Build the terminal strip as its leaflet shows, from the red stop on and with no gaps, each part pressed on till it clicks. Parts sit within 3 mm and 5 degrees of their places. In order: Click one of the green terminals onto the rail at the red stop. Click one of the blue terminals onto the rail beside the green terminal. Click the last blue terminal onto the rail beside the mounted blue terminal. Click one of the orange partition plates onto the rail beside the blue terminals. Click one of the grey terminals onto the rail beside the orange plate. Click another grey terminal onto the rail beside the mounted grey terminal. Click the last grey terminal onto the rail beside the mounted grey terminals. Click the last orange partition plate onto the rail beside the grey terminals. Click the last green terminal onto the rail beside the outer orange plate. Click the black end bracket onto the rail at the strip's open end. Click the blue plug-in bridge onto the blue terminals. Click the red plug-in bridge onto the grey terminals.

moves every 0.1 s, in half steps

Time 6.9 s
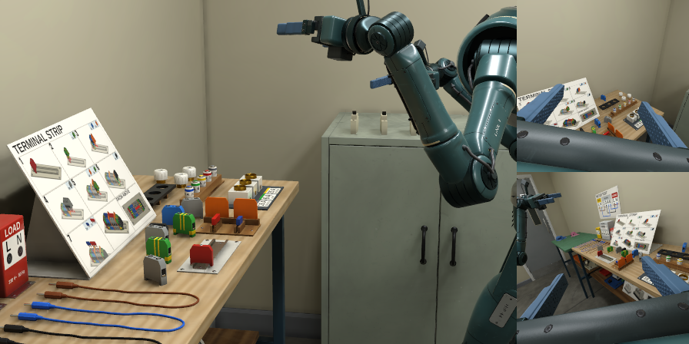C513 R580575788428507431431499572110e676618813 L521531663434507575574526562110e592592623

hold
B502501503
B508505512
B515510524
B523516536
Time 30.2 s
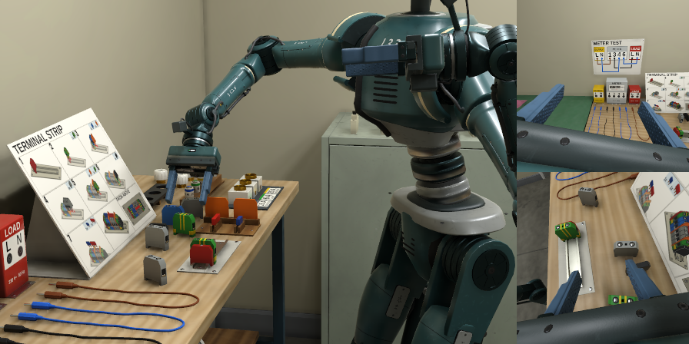C513 R456623702486573433402501521066e505554796 L530531551401507511513526596110e610592570

R463514593
R462514591
R467514587
R474510569
R480508548
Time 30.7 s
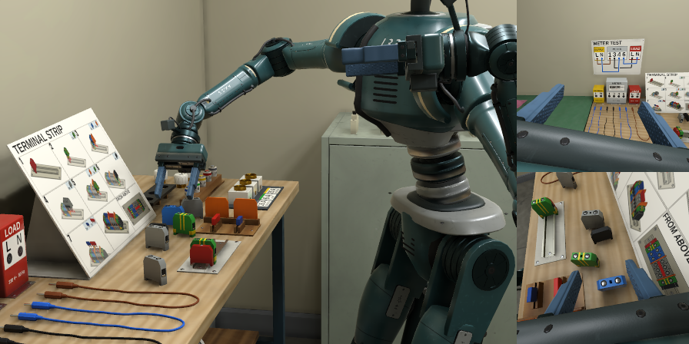C513 R448626725486572432402501521066e512556802 L530531551401507511513526596110e610592570

R489504525
hold
hold
hold
R504514498
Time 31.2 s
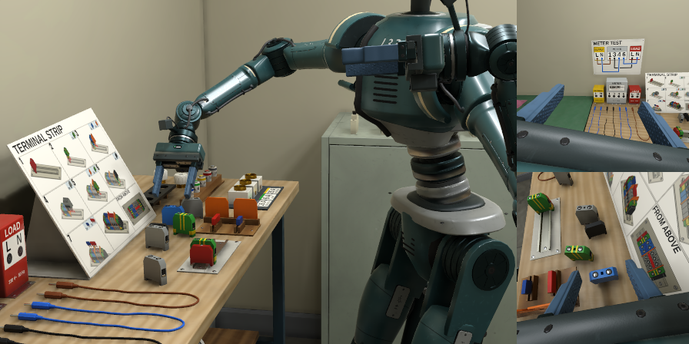C513 R446627728486572432402500521066e513556802 L530531551401507511513526596110e610592570

R507530497501498502500
R507540497
R501542497
R500538500
R500530500
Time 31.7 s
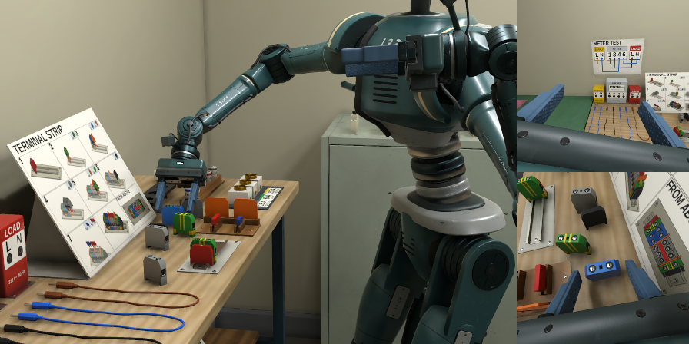C513 R448637728486572432402500520066e511560800 L530531551401507511513526596110e610592570

R500516500e490500493
Re497496499
hold
R501502502500500500460 L500500500
R500502500500500500460
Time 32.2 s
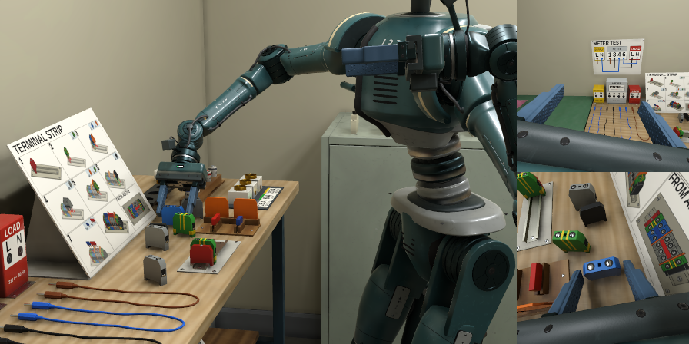C513 R448638728486572432402500520055e510560800 L530531551401507511513526596110e610592570

R500500500500500500460
R500500500500500500460
R500500500500500500490
R500500500500500500490
R500496500500500500490
R500476500
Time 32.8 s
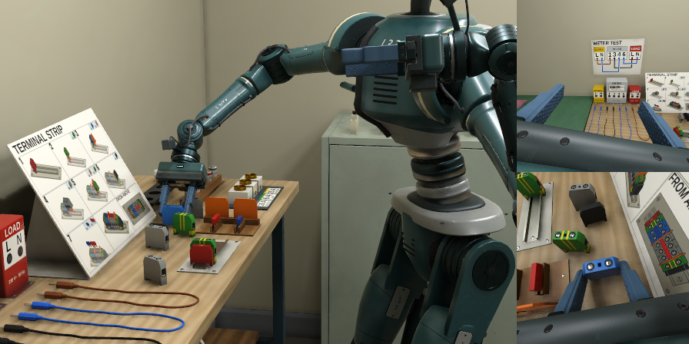C513 R448638728486572432402500520049e510560800 L530531551401507511513526596110e610592570

R501452497
R509434481
R517430460
R527454433
R535482412
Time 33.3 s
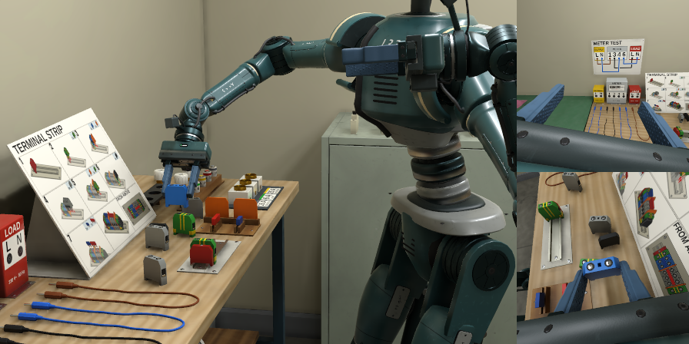C513 R451624720486573433402499520049e512555802 L530531551401507511513526596110e610592570

R540498403e466496473
R540500403497500499500e462494469
R540498403e456494460
R540498403
R540498403
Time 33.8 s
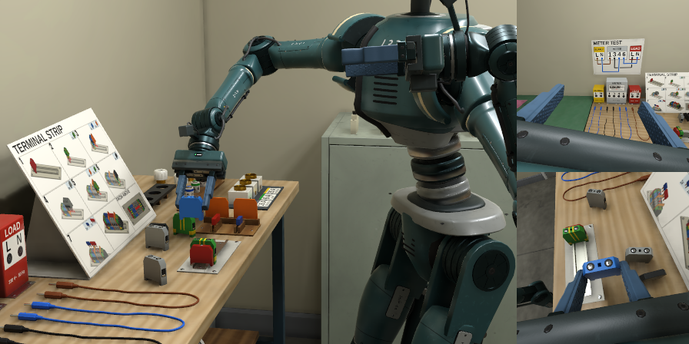C513 R461624694486572432402500520049e501554792 L530531551401507511513526596110e610592570

R541500405
R538506409
R533514417
R521528440
R509542461
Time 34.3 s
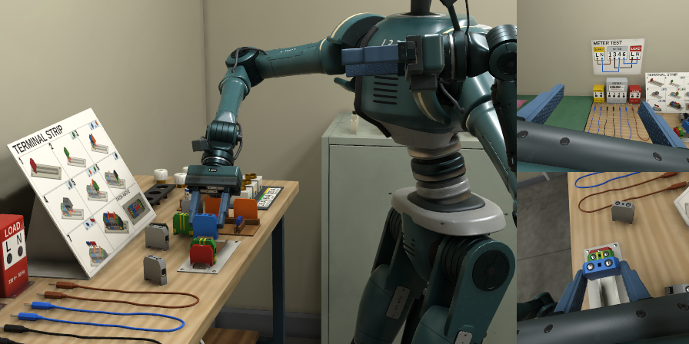C513 R470628670485572432402499520049e491559777 L530531551401507511513526596110e610592570

R502546479
R499542487e496522480
R498526495
hold
R501500502
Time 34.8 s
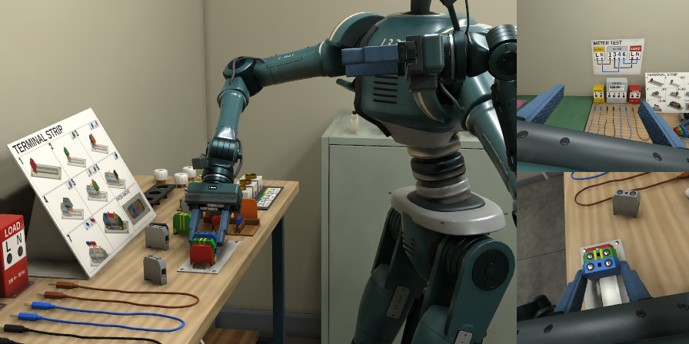C513 R470635667485572432402499521049e489564772 L530531551401507511513526596110e610592570

hold
R500500500
R499502498
R498504496502500499500
R499508498
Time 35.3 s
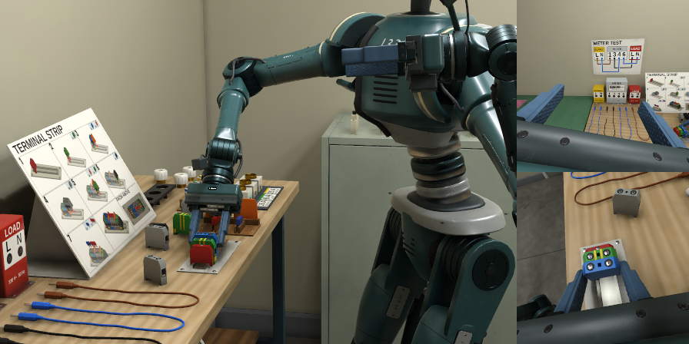C513 R470636667485573433402499521049e489564772 L530531551401507511513526596110e610592570

R500510500
R500512500
R501512502
R501514502502500499500
R501518502504500498500
